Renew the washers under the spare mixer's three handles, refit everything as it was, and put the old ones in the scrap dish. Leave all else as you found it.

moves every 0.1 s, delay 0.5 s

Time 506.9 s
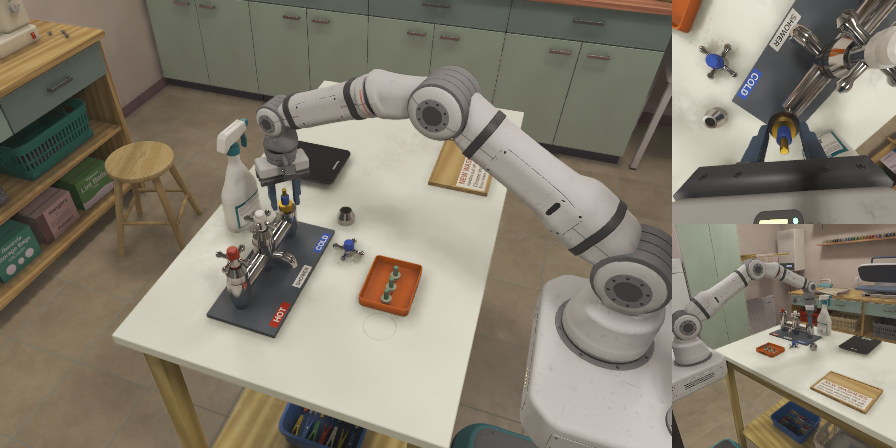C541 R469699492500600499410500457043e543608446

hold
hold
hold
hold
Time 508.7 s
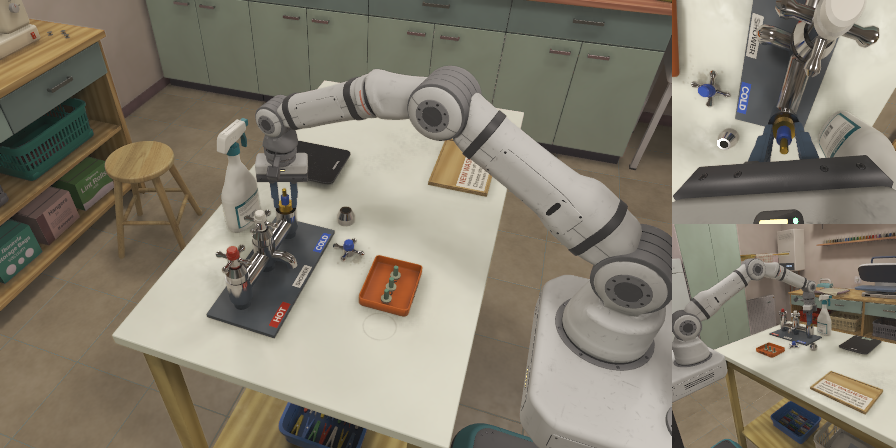C541 R469699492500600500400500506030e543608446

hold
hold
R500501500500505500500
R500501499500511500500
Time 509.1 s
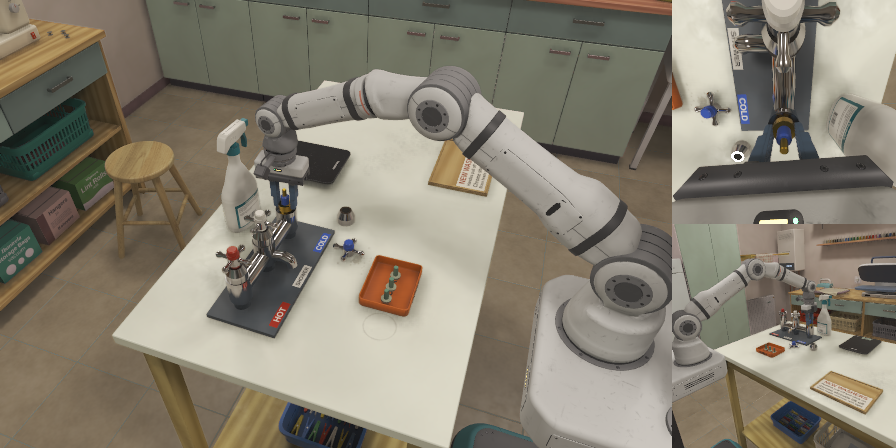C541 R469699492500600500403500522030e543608446

R500501499500514500500
R500501499500515500500
R500501499500515500500
R500501499500513500500
R500501499500508500500
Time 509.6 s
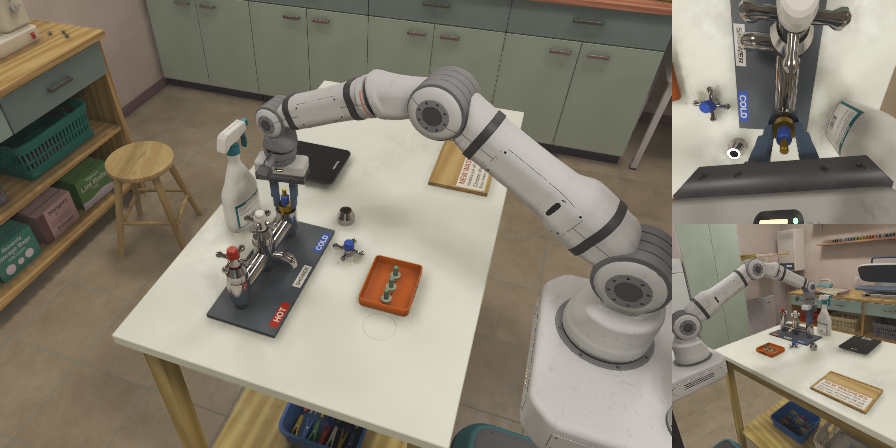C541 R469699492500600500403500523030e543608446

hold
hold
R500501500500505500516
hold
